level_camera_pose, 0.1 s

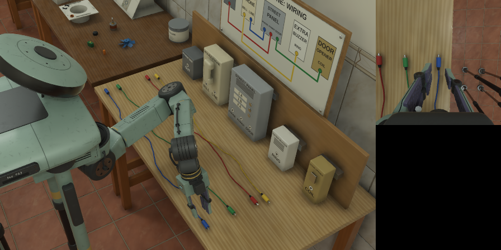R 48 1173 872, 21 97 -16, -85 10 -52, 30. Base. Camera 1236, 0 68 73, 100 -1 0
R512793468521597484415510448030 B500500500

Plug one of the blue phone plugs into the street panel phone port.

R512793468521597485415511449030
